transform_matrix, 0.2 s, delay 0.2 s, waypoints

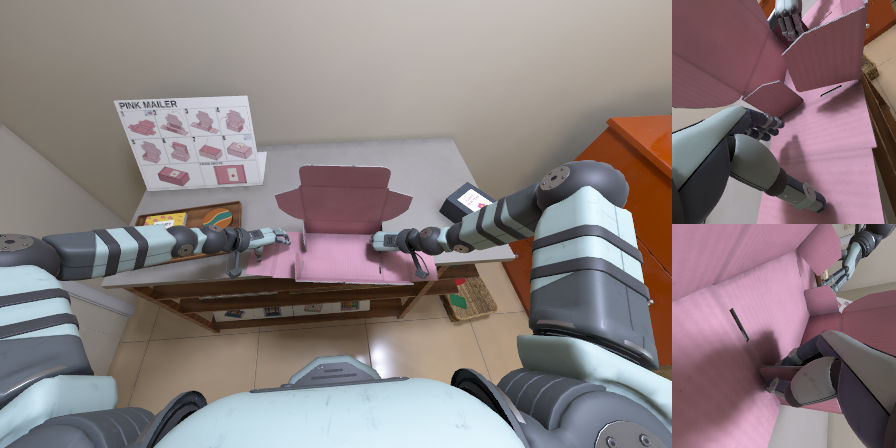R 486 -166 815, 42 -2 -91, 17 98 5, 0, tips 12 30 104, 17 39 103, 3 42 103, -10 43 101. L 488 159 829, 7 -13 -99, -49 86 -15, 81, tips 13 11 103, 18 -89 104, 3 -89 106, -11 -90 102. Base. Head -4 56. Camera 118 -3 1498, 56 -4 -83, -7 -100 0
right matrix: -0.891 0.166 0.423 0.486 0.173 0.985 -0.024 -0.166 -0.421 0.051 -0.906 0.815; gripper: 0.000; thumb: 0.012 0.030 0.104; index: 0.017 0.039 0.103; middle: 0.003 0.042 0.103; ring: -0.010 0.043 0.101
left matrix: -0.870 -0.487 0.075 0.488 -0.493 0.861 -0.127 0.159 -0.002 -0.147 -0.989 0.829; gripper: 0.081; thumb: 0.013 0.011 0.103; index: 0.018 -0.089 0.104; middle: 0.003 -0.089 0.106; ring: -0.011 -0.090 0.102
base: 0.000 0.000 0.000
head: -0.070 0.976

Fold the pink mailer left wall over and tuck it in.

right matrix: -0.896 0.166 0.412 0.487 0.168 0.985 -0.032 -0.170 -0.412 0.040 -0.911 0.800; thumb: 0.016 0.057 0.091; index: 0.016 0.027 0.097; middle: 0.004 0.038 0.101; ring: -0.010 0.041 0.101
left matrix: -0.930 -0.367 0.016 0.497 -0.365 0.919 -0.148 0.179 0.040 -0.143 -0.989 0.853; thumb: 0.013 0.011 0.104; index: 0.017 -0.089 0.104; middle: 0.003 -0.090 0.105
base: 0.000 0.001 0.000
